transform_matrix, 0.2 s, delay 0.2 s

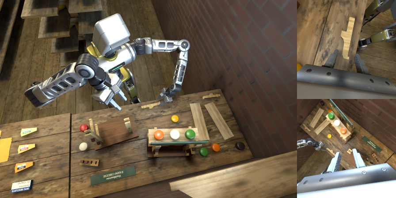R 412 -138 562, 39 20 -90, 46 -89 1, 38. L 356 190 56, -20 -44 -88, -91 40 0, 51. Base. Camera 667 -215 1119, -32 29 -90, 61 79 4
right matrix: 0.795 0.463 0.392 0.412 0.418 -0.886 0.200 -0.138 0.440 0.005 -0.898 0.562; gripper: 0.038
left matrix: -0.353 -0.915 -0.197 0.356 -0.802 0.404 -0.440 0.190 0.482 0.003 -0.876 0.056; gripper: 0.051
base: 0.000 0.000 0.000

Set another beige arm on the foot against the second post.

right matrix: 0.795 0.463 0.392 0.412 0.418 -0.886 0.199 -0.138 0.440 0.005 -0.898 0.562
left matrix: -0.354 -0.914 -0.196 0.352 -0.802 0.405 -0.440 0.174 0.481 0.002 -0.877 0.026
